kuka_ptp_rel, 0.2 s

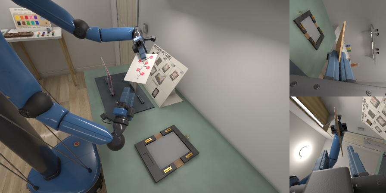R joints 38 3 67 115 -98 -37, 474 -266 222, 57 70 44, 50 14 -86, 44. L joints -14 46 46 74 -91 155, 616 -134 317, -24 -93 -28, -50 -13 86, 6. Torso joints 827. Base. Camera 292 -724 624, 38 65 -65, 88 -46 5

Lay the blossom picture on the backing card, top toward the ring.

R: PTP_REL {A1 -3.43, A2 -0.50, A3 2.41, A4 1.20, A5 3.62, A6 0.19}
L: PTP_REL {A1 -0.02, A2 0.12, A3 -0.24, A4 -0.01, A5 0.05, A6 -0.10}
L: GRIP(0.3)
